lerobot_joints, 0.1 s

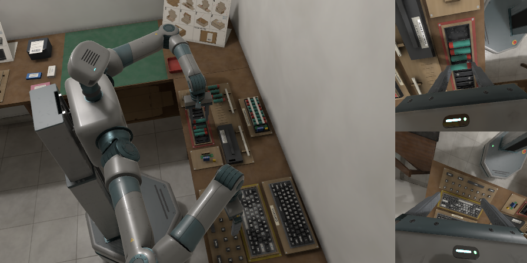R joints 44 100 -27 124 -74 100 -151, 356 -531 1050, 0 0 -100, 0 100 0, 128. L joints 83 26 -94 119 -99 87 -9, 486 60 851, 0 0 -100, -98 20 0, 64. Torso joints 667. Base. Camera 120 -959 2191, 20 57 -80, 93 -37 -4
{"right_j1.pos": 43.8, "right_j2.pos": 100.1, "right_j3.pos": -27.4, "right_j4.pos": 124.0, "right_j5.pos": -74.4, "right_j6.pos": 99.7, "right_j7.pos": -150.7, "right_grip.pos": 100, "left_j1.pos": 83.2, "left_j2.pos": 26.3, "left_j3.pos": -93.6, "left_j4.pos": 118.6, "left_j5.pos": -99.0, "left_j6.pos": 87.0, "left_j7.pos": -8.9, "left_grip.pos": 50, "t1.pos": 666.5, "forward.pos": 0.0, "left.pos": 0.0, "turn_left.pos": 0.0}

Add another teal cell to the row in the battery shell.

{"right_j1.pos": 43.8, "right_j2.pos": 100.1, "right_j3.pos": -27.4, "right_j4.pos": 124.0, "right_j5.pos": -74.4, "right_j6.pos": 99.6, "right_j7.pos": -150.7, "right_grip.pos": 100, "left_j1.pos": 81.4, "left_j2.pos": 26.1, "left_j3.pos": -94.7, "left_j4.pos": 118.3, "left_j5.pos": -101.0, "left_j6.pos": 86.1, "left_j7.pos": -8.7, "left_grip.pos": 41, "t1.pos": 666.6, "forward.pos": 0.0, "left.pos": 0.0, "turn_left.pos": 0.0}
